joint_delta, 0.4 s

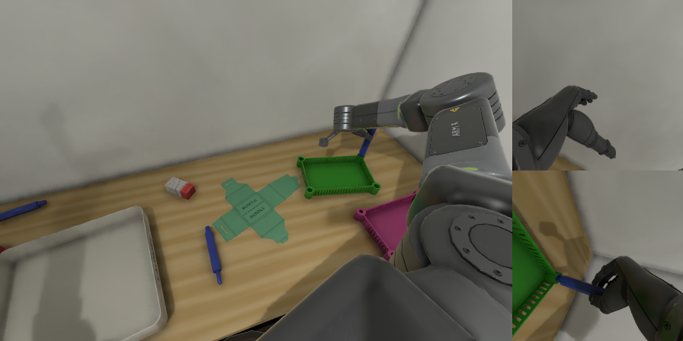R joints 83 70 -125 65 -145 56 -131, 369 -761 137, -47 -63 -62, 83 -55 -8, 16, tips 14 30 124, 21 60 125, 4 61 125, -13 59 122, -28 58 109. L joints 55 28 -7 85 82 -56 57, 608 185 568, 14 -99 1, -99 -14 -5, 96, tips 15 12 123, 21 -106 124, 4 -106 125, -13 -107 122, -28 -104 102. Torso joints 380. Base. Head -36 48. Camera 55 -46 696, 54 -39 -74, -59 -81 0

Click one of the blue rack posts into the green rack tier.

R492496498494503492505485t504528490i500489496m500490496r501495498l500500500 L501499499500499500501500 B500500500
